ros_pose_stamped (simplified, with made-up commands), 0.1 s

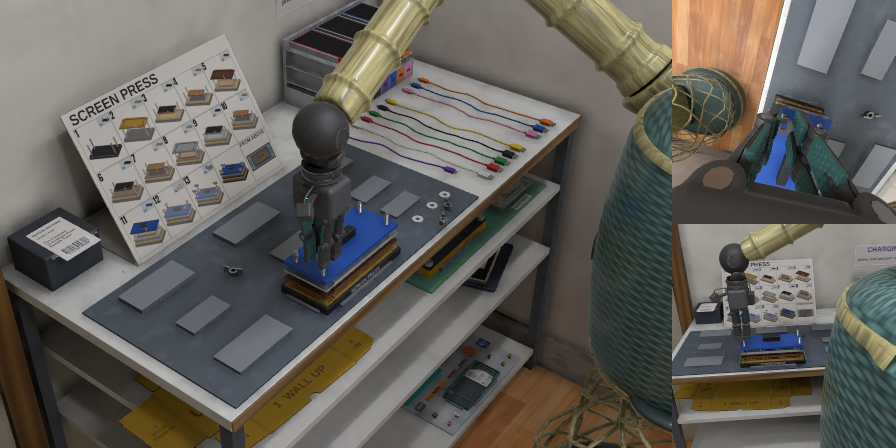R 612 205 128, 0 0 -100, 97 -24 0, 17. Base. Camera 81 1346 1107, 33 -74 -59, -91 -40 0
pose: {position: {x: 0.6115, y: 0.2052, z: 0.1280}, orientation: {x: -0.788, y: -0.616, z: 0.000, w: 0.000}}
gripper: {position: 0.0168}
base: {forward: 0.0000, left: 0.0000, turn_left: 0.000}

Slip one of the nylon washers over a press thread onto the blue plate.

pose: {position: {x: 0.6121, y: 0.2041, z: 0.1161}, orientation: {x: -0.788, y: -0.616, z: 0.000, w: 0.000}}
gripper: {position: 0.0000}
